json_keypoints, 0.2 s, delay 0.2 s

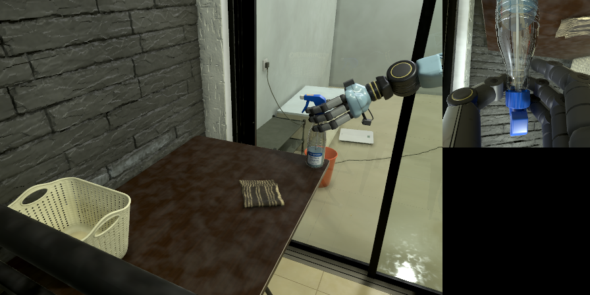R 869 -466 916, 86 21 -47, -24 97 0, 14, tips 0 -19 174, 30 31 178, 0 18 177, -30 9 176. Camera 632 565 1299, 46 -78 -43, -87 -49 -5
{"arm": {"points": [765.9, -491.3, 972.7, 872.7, -483.1, 916.0, 864.6, -449.9, 915.8], "thumb": [0.0, -19.3, 173.9], "index": [30.3, 31.1, 178.4], "middle": [0.0, 18.2, 177.5], "ring": [-30.3, 9.1, 175.7]}}

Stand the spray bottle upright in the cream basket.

{"arm": {"points": [766.0, -491.0, 972.9, 877.1, -500.7, 916.3, 860.3, -431.8, 915.9], "thumb": [0.0, -39.8, 175.8], "index": [30.3, 43.9, 178.3], "middle": [0.0, 35.1, 177.7], "ring": [-30.3, 35.3, 177.7]}}
